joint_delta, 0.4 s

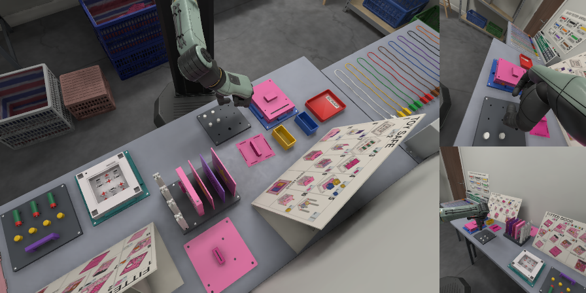R joints -5 8 83 38 -93 -90, 474 159 74, -2 1 -100, -12 99 1, 11, tips 22 33 128, 24 74 130, 8 53 88, -13 48 79. Torso joints 819. Base. Camera 988 53 770, -45 5 -89, 9 100 1

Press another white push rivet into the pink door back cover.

R593482507491518483496t500504499i500497499m500500500r500500500 B500500500
